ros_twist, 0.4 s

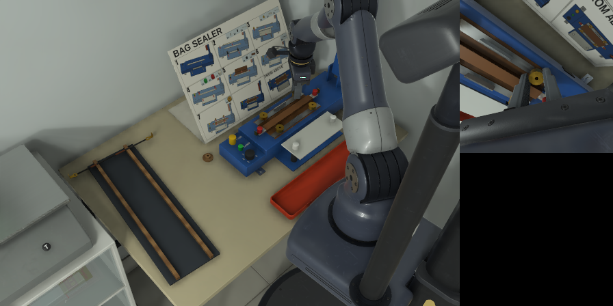R 476 -283 88, 0 0 -100, 74 -68 0, 24. Base. Camera -176 714 1185, 44 -47 -76, -73 -68 0

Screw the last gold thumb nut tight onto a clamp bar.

twist: {linear: {x: 0.000, y: 0.001, z: 0.000}, angular: {x: -0.01, y: 0.01, z: -2.22}}
gripper: {position: 0.000}
cmd_vel: {linear: {x: 0.000, y: 0.000}, angular: {z: 0.000}}
